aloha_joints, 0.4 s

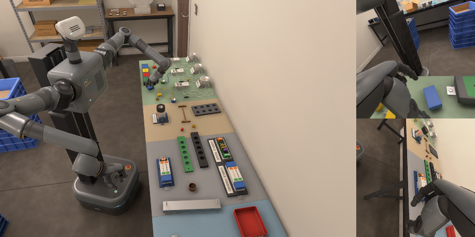R joints 64 119 -84 118 137 -39 -91, 445 -443 148, 30 -17 -94, 29 95 -8, 17, tips 17 23 123, 26 69 125, 6 44 75, -13 40 66. L joints -6 98 -20 107 116 -92 -112, 277 495 63, -21 22 -95, 60 80 6, 53, tips 17 1 124, 28 -93 125, 6 -44 75, -13 -40 67. Torso joints 654. Base. Camera 844 -959 1050, -18 73 -65, 97 24 0
[-0.112, 1.715, -0.344, 1.863, 2.020, -1.602, -1.963, 0.55, 0.017, 0.001, 0.124, 0.028, -0.093, 0.125, 0.006, -0.044, 0.075, -0.013, -0.040, 0.067, 1.116, 2.080, -1.471, 2.067, 2.383, -0.686, -1.594, 0.18, 0.017, 0.023, 0.123, 0.026, 0.069, 0.125, 0.006, 0.044, 0.075, -0.013, 0.040, 0.066, 0.654, 0.000, 0.000, 0.000]

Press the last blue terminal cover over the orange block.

[-0.150, 1.678, -0.379, 1.830, 1.968, -1.556, -2.002, 0.46, 0.017, -0.004, 0.124, 0.026, -0.084, 0.125, 0.006, -0.044, 0.075, -0.013, -0.040, 0.066, 1.116, 2.080, -1.471, 2.068, 2.382, -0.686, -1.593, 0.18, 0.017, 0.023, 0.123, 0.026, 0.069, 0.125, 0.006, 0.044, 0.075, -0.013, 0.040, 0.066, 0.654, 0.000, 0.000, 0.000]
